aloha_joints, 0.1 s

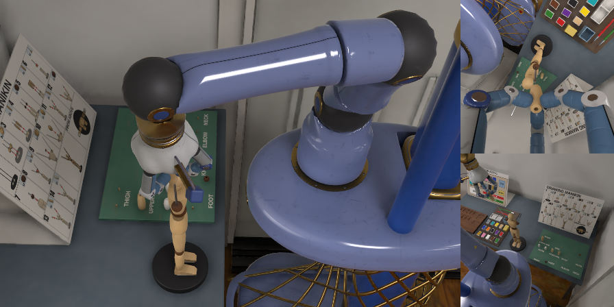R joints -98 33 -82 89 17 93 16, 371 223 452, -2 -30 -95, 100 -1 -2, 11, tips 0 -15 132, 11 6 132, -11 7 132. Torso joints 590. Base. Camera 315 808 1160, -4 -66 -75, -100 1 5
[-1.712, 0.579, -1.433, 1.548, 0.291, 1.619, 0.280, 0.08, 0.000, -0.015, 0.132, 0.011, 0.006, 0.132, -0.011, 0.007, 0.132, 0.590, 0.000, 0.000, 0.000]

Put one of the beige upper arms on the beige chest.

[-1.748, 0.579, -1.447, 1.587, 0.277, 1.583, 0.285, 0.00, 0.000, -0.008, 0.127, 0.002, 0.001, 0.126, -0.001, 0.000, 0.124, 0.590, 0.000, 0.000, 0.000]
